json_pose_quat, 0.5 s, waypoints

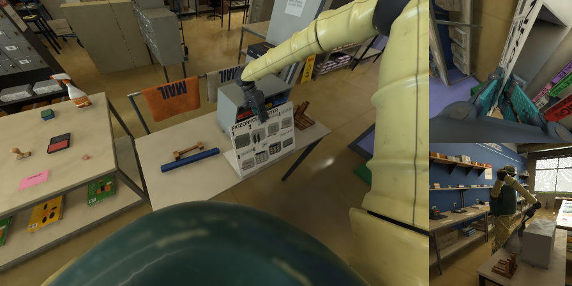R 738 -164 247, -24 -56 -79, 68 49 -55, 3. Base. Head 8 51. Camera 126 10 767, 62 8 -78, 14 -99 0
{"arm": {"position": [0.738, -0.164, 0.247], "rotation": [0.005, 0.389, 0.863, -0.322], "gripper": 0.003}, "base": [0.000, 0.000, 0.000], "head": [0.136, 0.897]}

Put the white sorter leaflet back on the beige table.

{"arm": {"position": [0.738, -0.165, 0.240], "rotation": [0.005, 0.388, 0.862, -0.324], "gripper": 0.000}, "head": [0.138, 0.897]}
